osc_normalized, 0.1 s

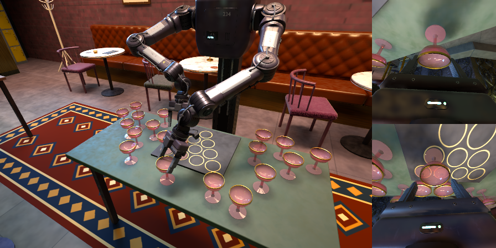R 428 -82 875, 40 8 -91, -18 98 0, 88. L 675 -1 862, 46 -28 -85, 52 85 0, 79. Base. Camera 1124 351 1399, -74 -41 -53, -48 88 -2

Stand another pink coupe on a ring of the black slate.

[0.018, -0.050, 0.041, -0.011, -0.001, 0.049, -0.76, -0.079, 0.117, 0.033, -0.002, -0.001, -0.037, -0.25, 0.000, 0.000, 0.000]
